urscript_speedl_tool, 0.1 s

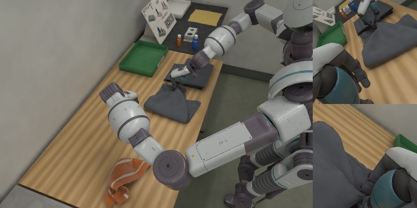R 126 1086 1255, -1 100 0, -94 -1 35, 0, tips 20 48 154, 30 63 155, 4 59 154. L -132 989 950, 0 100 1, -36 1 -93, 25, tips 21 -36 153, 30 -81 154, 6 -81 155. Base. Camera 1136, 0 70 71, 100 0 0

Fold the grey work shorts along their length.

speedl(in_tool([0.002, 0.030, 0.024, 0.00, 0.00, 0.00]), a=5) # right
rq_move(255) # right
set_thumb([0.000, 0.000, 0.000]) # right
set_index([0.000, 0.000, 0.000]) # right
set_middle([0.000, 0.000, 0.000]) # right
speedl(in_tool([0.000, 0.000, 0.000, 0.00, 0.00, 0.00]), a=5) # left
rq_move(202) # left
set_thumb([0.000, 0.000, 0.000]) # left
set_index([0.000, 0.000, 0.000]) # left
set_middle([0.000, 0.000, 0.000]) # left
set_base([0.000, 0.000, 0.00])
